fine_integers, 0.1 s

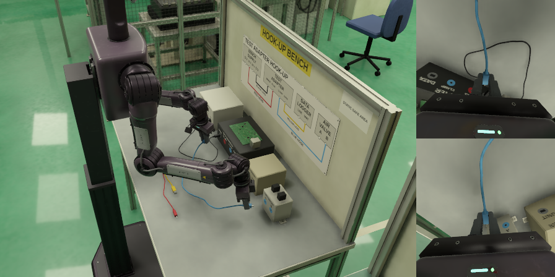R 392 -412 95, 19 -8 -98, 42 91 0, 13. L 386 26 94, 19 10 -98, -45 89 1, 13. Base. Camera -128 -1338 1237, 29 74 -61, 93 -36 0
39191,-41169,9527,6346,28674,-607,1275,38552,2642,9387,-6767,28524,837,1274,0,0,0

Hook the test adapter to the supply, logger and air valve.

41761,-42677,9499,4064,28989,-376,0,41529,-1084,9418,-4394,29012,491,0,-1,0,1
